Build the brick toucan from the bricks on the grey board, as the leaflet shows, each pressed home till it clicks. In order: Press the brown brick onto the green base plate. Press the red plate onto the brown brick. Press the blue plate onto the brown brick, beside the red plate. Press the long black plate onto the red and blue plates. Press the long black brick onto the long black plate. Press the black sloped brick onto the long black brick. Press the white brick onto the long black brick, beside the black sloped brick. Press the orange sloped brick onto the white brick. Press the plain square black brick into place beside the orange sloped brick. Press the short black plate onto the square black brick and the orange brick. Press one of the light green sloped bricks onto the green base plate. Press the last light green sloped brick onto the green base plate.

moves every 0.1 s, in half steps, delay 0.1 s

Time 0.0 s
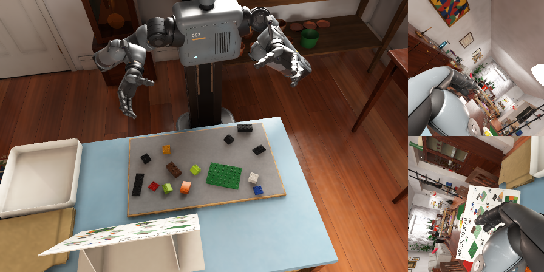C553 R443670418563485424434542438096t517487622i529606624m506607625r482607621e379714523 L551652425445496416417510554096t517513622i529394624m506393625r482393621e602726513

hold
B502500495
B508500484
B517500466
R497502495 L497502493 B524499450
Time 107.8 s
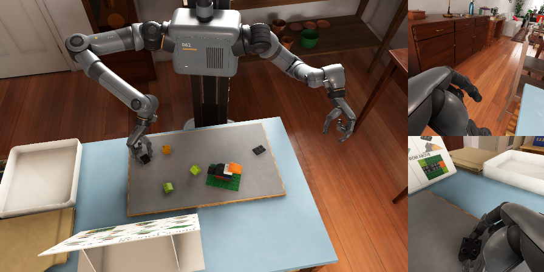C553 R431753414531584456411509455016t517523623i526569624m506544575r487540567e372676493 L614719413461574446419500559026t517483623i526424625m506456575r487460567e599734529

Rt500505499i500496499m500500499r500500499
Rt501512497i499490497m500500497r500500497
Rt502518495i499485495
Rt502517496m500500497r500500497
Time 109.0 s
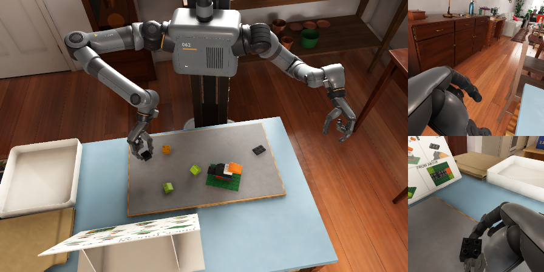C553 R435745413533584456413509452013t516526623i525567624m506544566r487541558e372673493 L614719413461574446419500559026t517483623i526424625m506456575r487460567e599734528

R581476475502478499500t504516496m500501498r500501499e520502449
R591478473501476497500
R595480471499476498500
R595482471500476500500
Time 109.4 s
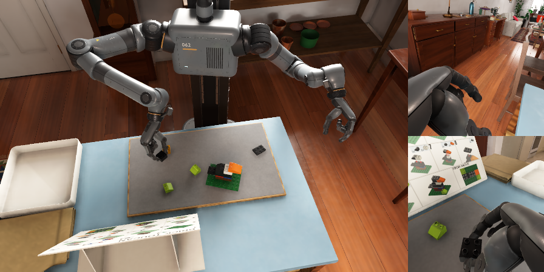C553 R452740408540584463422510439014t516526623i525567624m506545564r487542557e377674483 L614719413461574446419500559026t517483623i526424625m506456575r487460567e599734529

R595480471500474500500
R595480471500474500500
R595480471499474498500
R595480471499476498500
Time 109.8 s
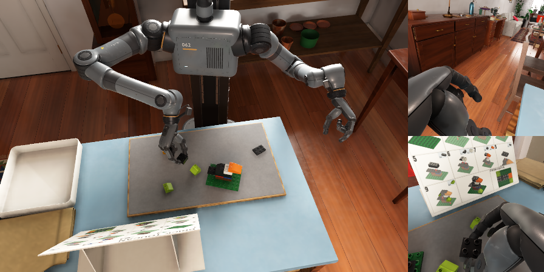C553 R473736402546584471435510425014t516526623i525567624m506545564r486542557e386677469 L614719413461574446419500559026t517483623i526424625m506456575r487460567e599734528

R594480474499476498500
R596480473502474499500
R593480472502474499500
R583482475500478500500
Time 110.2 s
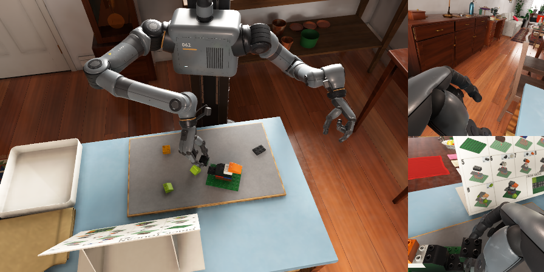C553 R494731396551584481450511414014t516526623i525567624m506545564r486542557e398679458 L614719413461574446419500559026t517483623i526424625m506456575r487460567e599734528

R572486480499482498500
R551490485499486498500
R531492490499492498500
R514496496
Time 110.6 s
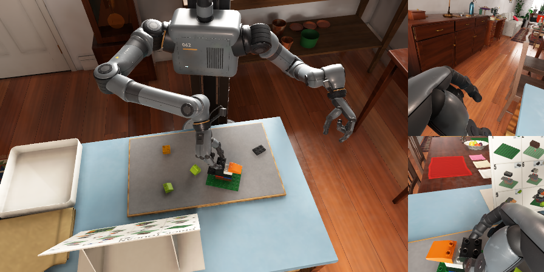C553 R508729392553584488461511409014t516526623i525567624m506545564r486542557e408679452 L614719413461574446419500559026t517483623i526424625m506456575r487460567e599734529

Rt505517496r500501500
hold
hold
hold
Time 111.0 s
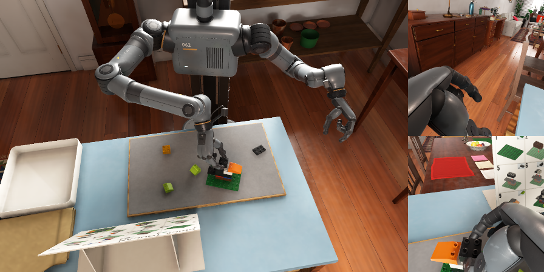C553 R509729392553584488461511408014t517526623i525567624m506545564r486543557e409679451 L614719413461574446419500559026t517483623i526424625m506456575r487460567e599734528

hold
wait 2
R500506500
R502512499
R504516500498498501500
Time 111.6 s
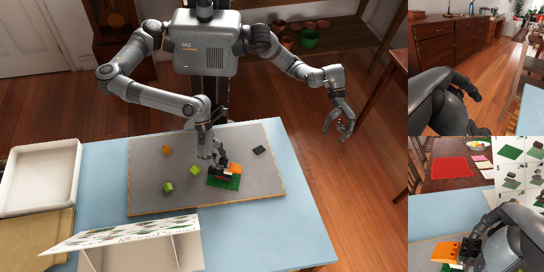C553 R509729392553584488461511408014t517526623i525567624m506545564r486543557e409679451 L614719413461574446419500559026t517483623i526424625m506456575r487460567e599734528

R504514500
R502510499501500502500
R501506497
R501504497
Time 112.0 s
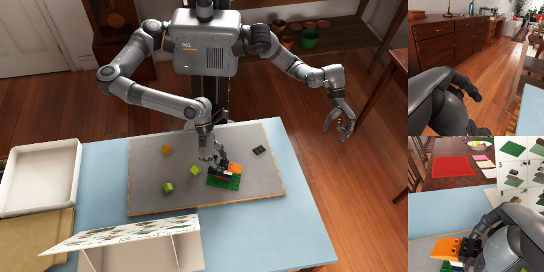C553 R510732392553584488462510408014t517526623i525567624m506545564r486543557e410681451 L614719413461574446419500559026t517483623i526424625m506456575r487460567e599734528

hold
R500502500
R502502499
R502504499
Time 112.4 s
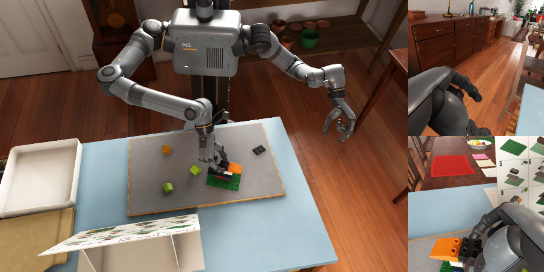C553 R510733392553584488462511408014t517526623i525567624m506545564r486543557e411681451 L614719413461574446419500559026t517483623i526424625m506456575r487460567e599734528

hold
R497502499
hold
hold
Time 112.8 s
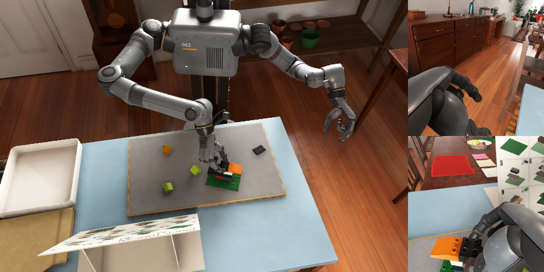C553 R510733391553584488462511408014t518526623i525567624m506545564r486543557e411681451 L614719413461574446419500559026t517483623i526424625m506456575r487460567e599734528

hold
R500506500t503526491i498475491
R500510500t504533487i498469486
R500516500i497469486
R500522500t505534487i498468486
